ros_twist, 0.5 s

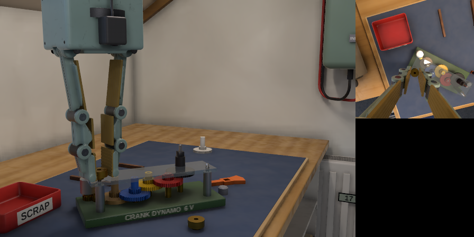R 928 -28 103, 0 0 -100, -39 -92 0, 24. Camera 570 426 259, 44 -88 -16, -89 -45 0

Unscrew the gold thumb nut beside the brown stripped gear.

twist: {linear: {x: 0.000, y: 0.000, z: 0.000}, angular: {x: 0.00, y: 0.00, z: 0.16}}
gripper: {position: 0.039}
